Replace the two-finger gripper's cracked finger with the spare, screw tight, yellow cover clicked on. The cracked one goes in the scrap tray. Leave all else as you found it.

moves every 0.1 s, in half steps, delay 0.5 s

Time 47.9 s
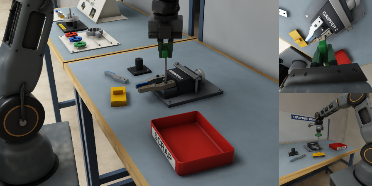C528 R514592478500600501598500522015e447523429

R502502501498380499500
R502502501500380500500
R502502501500380500500
R501502503498380499500
R499502502498380499500
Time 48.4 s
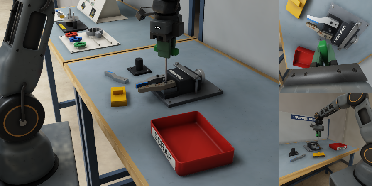C528 R514592479499600500534500594015e447523430

R499502502498380499500
R499502502500380500500
R500502500500380500500
R500502500500380500500
R500502500499380497500
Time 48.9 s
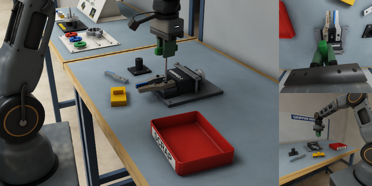C528 R514591479499600499431500572015e448523430

R498502499499380497500
R500502500498380499500
R500502500498382499500
R500502500500384500500
R500502500500394500500
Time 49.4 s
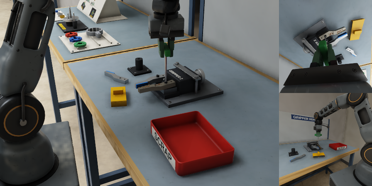C528 R514591479500600499405500469015e447523430

R500502500500412500500
R500496500501448498500
R500488500501490498500
R500486500501548498500
R500490500502594501500
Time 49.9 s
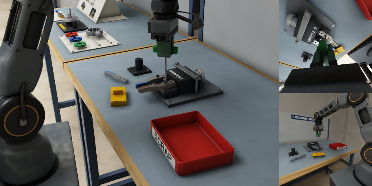C528 R513591479500600499482500402015e447523430

R501496503502616501500
R501498503500618500500
R502500501500618500500
R503500499502620501500
R503500499502618501500
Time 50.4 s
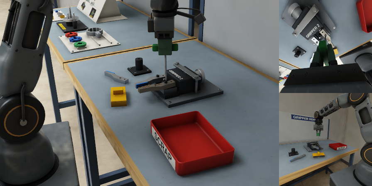C528 R513589479501600500469500405015e446523429

R502500501500618500500
R500500500500620500500
R501500498502620501500
R501498498502620501500
R503498499502620501500
